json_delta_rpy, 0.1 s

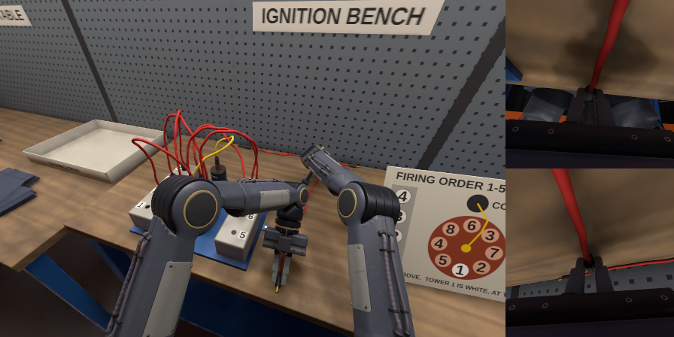R 779 -306 874, 53 -46 -71, 66 76 0, 13. L 325 -67 875, -69 17 -71, -24 -97 0, 14. Base. Camera 62 0 1433, 80 1 -60, 1 -100 0

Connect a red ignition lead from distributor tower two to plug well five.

{"right": {"position": {"x": -3.5, "y": -0.6, "z": 14.6}, "rotation": {"roll": 1.5, "pitch": -0.4, "yaw": -1.0}, "grip": 0.00}, "left": {"position": {"x": -2.8, "y": -0.6, "z": 12.6}, "rotation": {"roll": -0.3, "pitch": -0.8, "yaw": -0.7}, "grip": 0.00}}
